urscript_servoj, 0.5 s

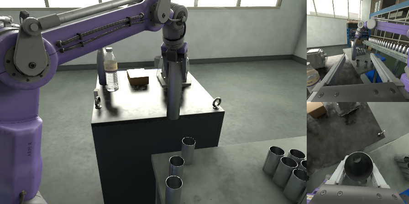R joints 10 12 75 11 64 154, 563 -242 211, 37 8 -93, 23 -97 0, 54. L joints 35 -8 97 88 106 91, 373 163 315, 32 -95 -7, -94 -32 12, 80. Torso joints 316. Camera -95 -589 503, 72 49 -49, 57 -82 1
servoj([0.1796, 0.2075, 1.3096, 0.1846, 1.1199, 2.6858]) # right
rq_move(84) # right
servoj([0.6104, -0.1330, 1.6968, 1.5324, 1.8532, 1.5903]) # left
rq_move(0) # left
set_torso([0.316])

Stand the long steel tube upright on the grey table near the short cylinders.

servoj([0.4043, 0.2559, 1.3975, 0.2262, 1.1393, 2.6272]) # right
rq_move(128) # right
servoj([0.6103, -0.1339, 1.6966, 1.5322, 1.8530, 1.5901]) # left
